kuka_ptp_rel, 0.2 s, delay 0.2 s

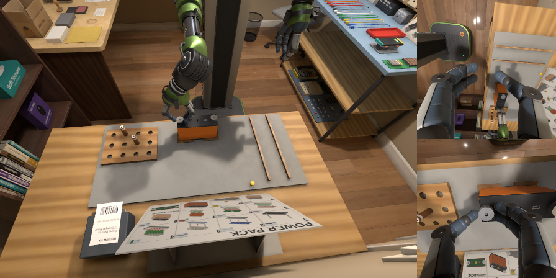R joints -1 19 62 -39 -83 -86, 575 -282 127, -1 2 -100, -4 100 2, 28, tips 0 -23 145, 12 22 146, -12 22 146. L joints -21 -6 123 -13 -80 -161, 455 104 306, 0 -1 -100, 100 0 0, 30, tips 0 24 145, 12 -23 146, -12 -23 147. Torso joints 840. Base. Camera 1040 -245 688, -54 9 -84, 11 99 3

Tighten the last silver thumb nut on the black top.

R: PTP_REL {A1 2.29, A2 -2.41, A3 3.08, A4 11.79, A5 9.76, A6 -24.09}
R: GRIP(25.1)
R: SET_thumb({thumb_x 0.0, thumb_y -1.3, thumb_z 0.1})
R: SET_index({index_x 0.0, index_y -3.7, index_z 0.1})
R: SET_middle({middle_x 0.0, middle_y -3.7, middle_z 0.1})
L: GRIP(29.7)
